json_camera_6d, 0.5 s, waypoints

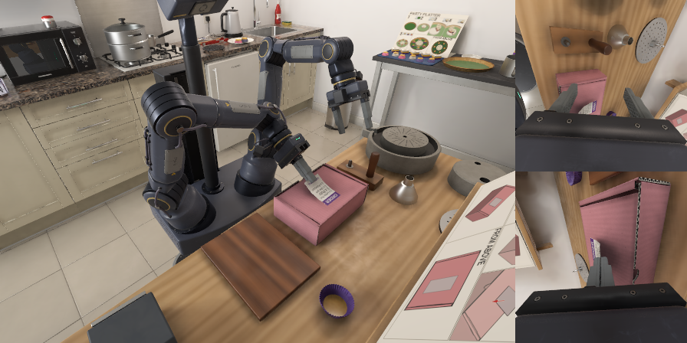R 150 20 773, 57 81 -15, -36 41 84, 0. L 285 -130 807, 26 96 12, 59 -6 -81, 80. Base. Camera 586, -3 -80 -60
{"right": {"position": [0.150, 0.020, 0.773], "rotation": [-0.740, 0.423, -0.523, -0.359, 0.409, 0.839], "gripper": 0.000}, "left": {"position": [0.285, -0.130, 0.807], "rotation": [0.763, -0.287, 0.580, 0.590, -0.059, -0.805], "gripper": 0.080}, "base": [0.000, 0.000, 0.000]}

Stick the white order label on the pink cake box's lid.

{"right": {"position": [0.150, 0.031, 0.781], "rotation": [-0.738, 0.424, -0.525, -0.362, 0.407, 0.838], "gripper": 0.000}, "left": {"position": [0.285, -0.130, 0.806], "rotation": [0.763, -0.287, 0.580, 0.590, -0.059, -0.805], "gripper": 0.080}, "base": [0.000, 0.000, 0.000]}
